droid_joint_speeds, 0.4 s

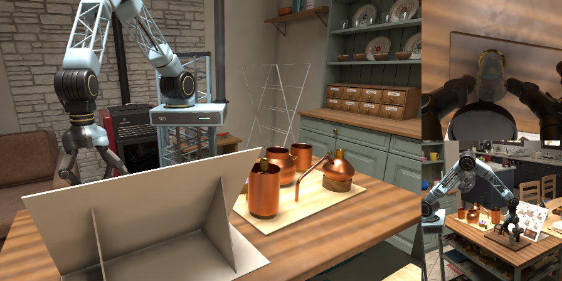R joints 24 38 21 104 -20 41 -124, 712 -105 116, 1 -2 -100, -66 75 -2, 38, tips 0 -33 176, 30 94 176, 0 28 178, -30 94 176. Torso joints 579. Camera 1348 331 436, -95 -13 -28, -12 99 -3

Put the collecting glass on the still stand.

[0.01, 0.07, -0.01, 0.00, -0.01, -0.04, -0.01, 0.85, 0.000, 0.000, 0.000, 0.000, 0.000, 0.000, 0.000, 0.000, 0.000, 0.000, 0.000, 0.000, 0.000]
